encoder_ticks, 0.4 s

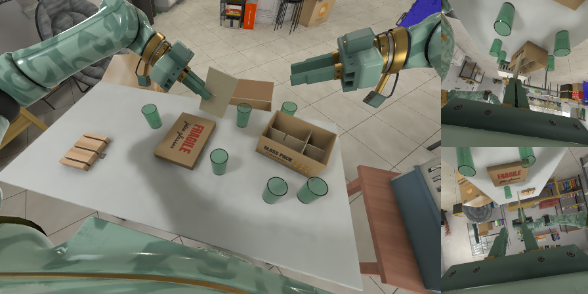R joints 79 43 -57 101 139 -69 -24, 500 -50 1127, 0 91 -42, -100 0 0, 30. L joints 78 56 -62 105 142 -79 -26, 474 142 1059, -2 -78 -62, 100 -1 -2, 2. Torso joints 307. Base. Head 15 56. Camera 148 19 1331, 55 15 -83, 26 -97 0
2942,2532,1397,3192,3628,1260,1776,30,2930,2685,1342,3247,3659,1149,1753,2,307,0,0,2048,2219,2680

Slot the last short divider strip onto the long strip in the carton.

2942,2532,1397,3193,3628,1261,1777,30,2879,2571,1367,3205,3630,1309,1676,0,307,0,0,2048,2219,2680
